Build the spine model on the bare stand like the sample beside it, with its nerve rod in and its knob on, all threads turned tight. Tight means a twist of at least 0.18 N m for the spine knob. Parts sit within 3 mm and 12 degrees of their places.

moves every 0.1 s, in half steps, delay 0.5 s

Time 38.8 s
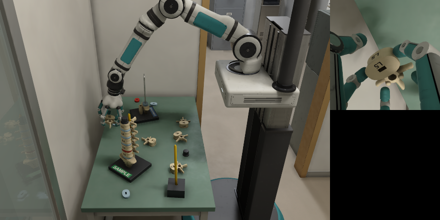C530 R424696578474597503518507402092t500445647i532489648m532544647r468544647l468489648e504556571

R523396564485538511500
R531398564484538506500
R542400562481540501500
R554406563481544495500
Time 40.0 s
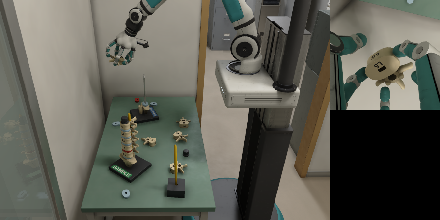C530 R440631616459590515431480430092t500445647i532489648m532544647r468544647l468489648e546519577

R538530514490514481500
R526532511495510486500
R515520506498504493500
R506506500
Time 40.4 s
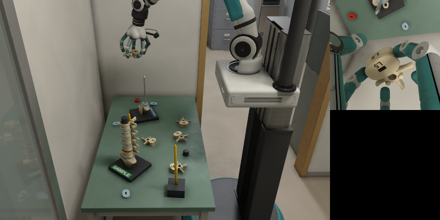C530 R457629626483598507411488457092t500445647i532489648m532544647r468544647l468489648e548519581

R504500499500500500500
hold
hold
hold
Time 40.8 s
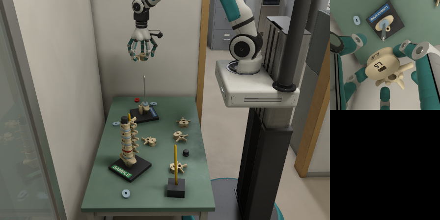C530 R465635629497600501405498468092t500445647i532489648m532544647r468544647l468489648e544522585

R499510498500500502500
R499524498499500504500
R498534500499500504500
R500538500497498503500
R500538500
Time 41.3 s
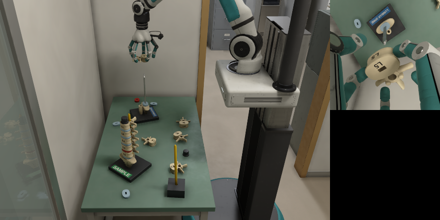C530 R467637630499600501405500469092t500445647i532489648m532544647r468544647l468489648e543522585

R502536500500500502500
R502530499
R502524499
R502522499
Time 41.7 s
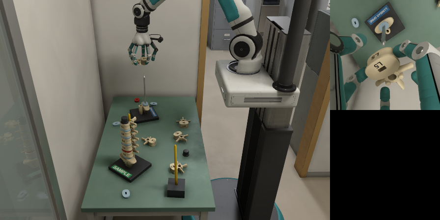C530 R466642629498600500405498469092t500445647i532489648m532544647r468544647l468489648e542523587

R502518500
R502512500
R502510500
R502508499
